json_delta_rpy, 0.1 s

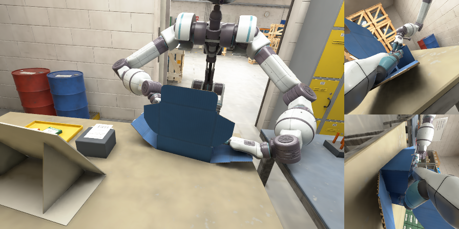R 722 -116 51, 80 1 -60, -1 100 1, 0, tips 22 48 152, 29 65 155, 5 65 154. L 709 166 -18, -7 -49 -87, 2 87 -49, 36, tips 72 -128 91, 37 -177 119, 9 -192 123. Base. Camera 1394 99 498, -87 -23 -44, -28 96 6

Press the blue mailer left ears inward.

{"left": {"position": {"x": 0.0, "y": -0.1, "z": -0.8}, "rotation": {"roll": 0.1, "pitch": 0.4, "yaw": -0.1}, "grip": 0.28, "index": {"index_x": 0.1, "index_y": 1.0, "index_z": 0.3}}}
